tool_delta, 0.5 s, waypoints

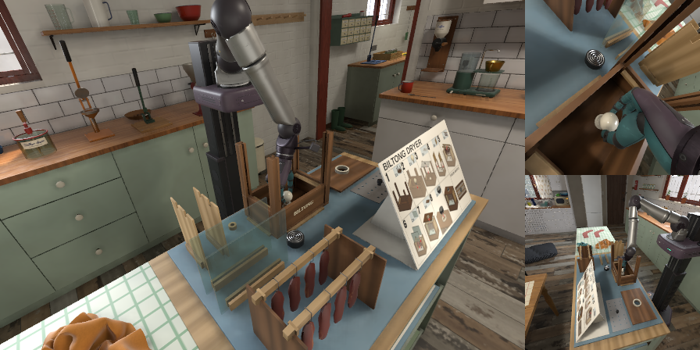R 44 523 731, 15 97 18, -56 24 -79, 21, tips 15 21 125, 15 68 125, 7 45 63, -10 42 56, -22 42 51. Base. Camera 597, -4 51 86, 100 8 0

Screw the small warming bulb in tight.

R497496501498536653485t502515497i502488497m500500500r499502499l500500500 B500500500
